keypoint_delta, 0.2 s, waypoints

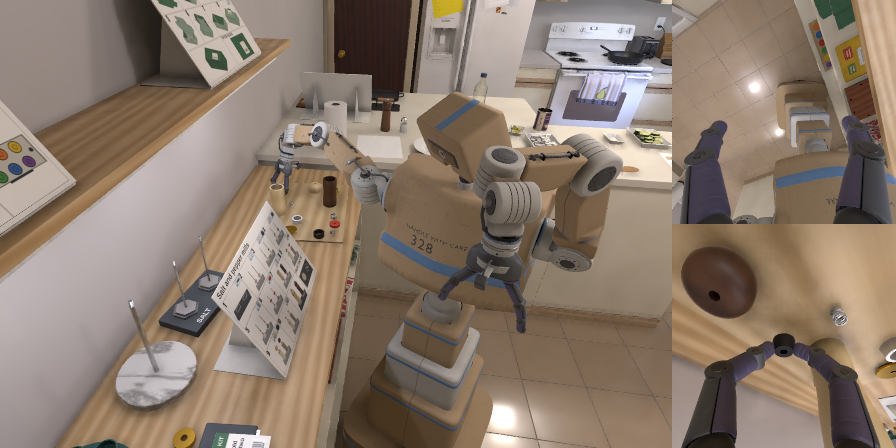R -240 850 1483, -27 93 -24, 66 0 -75, 18, tips 0 -18 145, 0 17 146. L 277 560 544, 0 100 0, -84 0 55, 126, tips 0 75 146, 0 -74 147. Base. Camera 902, 0 56 83, 100 -1 0

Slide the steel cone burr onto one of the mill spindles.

R500448501512501485493501509t500505498i500494498 L501500500 B500500500
